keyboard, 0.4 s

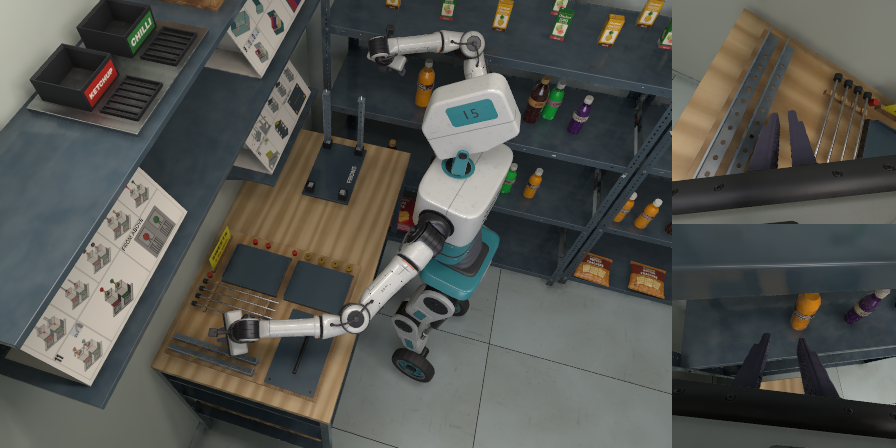R 211 1340 1558, 32 79 52, 86 -1 -52, 40. L -384 1650 658, -49 83 27, -19 -40 90, 14. Base. Camera 1727, -1 83 55, 100 1 0

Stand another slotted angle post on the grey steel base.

L> d6 r1 s20 k10 e12 j5
